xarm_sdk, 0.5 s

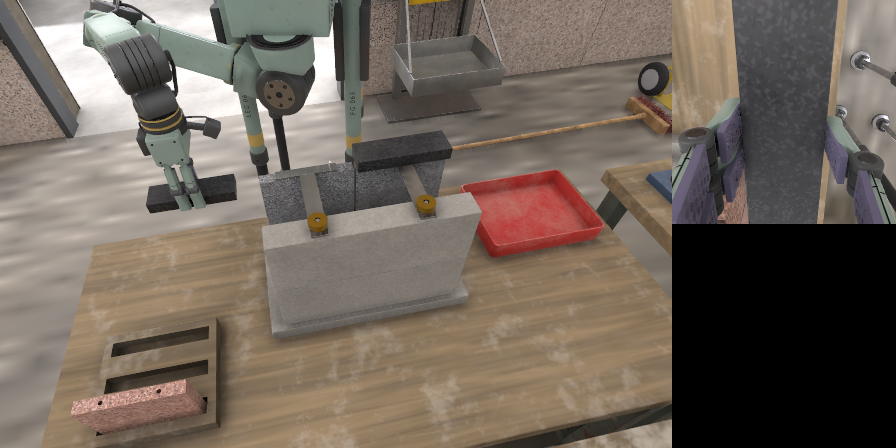R 508 -142 195, 0 0 -100, -96 -27 0, 51. Base. Camera 1032 190 711, -66 -8 -75, -8 100 -4
arm.set_servo_cartesian([508.1, -142.2, 194.8, 179.8, -0.1, -74.6])
arm.set_gripper_position(365)
base.move(0.0, 0.0, 0.0)

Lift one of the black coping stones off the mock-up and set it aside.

arm.set_servo_cartesian([508.4, -141.8, 72.5, 179.9, 0.0, -74.7])
arm.set_gripper_position(296)
base.move(0.0, -0.2, 0.0)
